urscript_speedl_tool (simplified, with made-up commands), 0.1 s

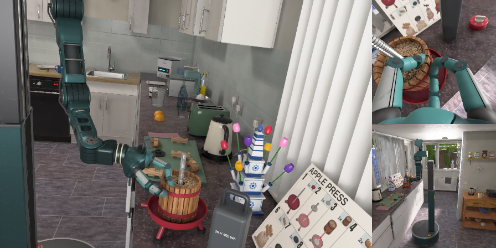R -9 448 750, 77 53 -37, -64 57 -51, 8, tips 0 -25 152, 6 4 150, -5 3 151. Base. Camera 1452, 4 30 95, 99 -12 0

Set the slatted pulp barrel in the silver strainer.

speedl(in_tool([0.008, -0.004, -0.006, 0.03, 0.01, -0.26]), a=5)
rq_move(178)
set_thumb([0.000, -0.035, 0.008])
set_index([0.047, 0.026, 0.009])
set_middle([-0.052, 0.026, 0.010])
set_base([0.000, 0.000, 0.00])
